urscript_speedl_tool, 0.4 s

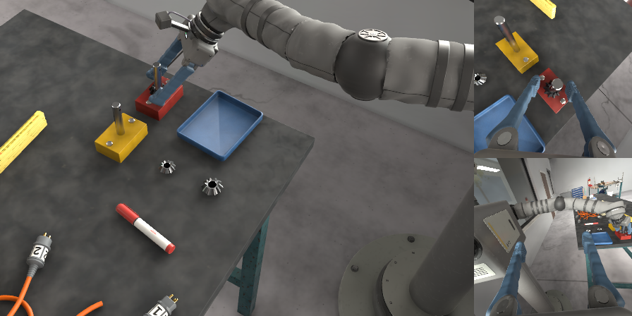R 427 541 1060, -30 11 -95, -95 10 31, 124. L -132 822 845, -59 80 -10, -18 0 98, 58. Camera 1724, 3 78 62, 100 -4 0

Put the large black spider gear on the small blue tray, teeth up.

speedl(in_tool([0.000, 0.000, 0.000, 0.00, 0.00, 0.00]), a=5) # right
rq_move(0) # right
speedl(in_tool([0.012, 0.001, -0.015, 0.00, 0.00, 0.00]), a=5) # left
rq_move(198) # left
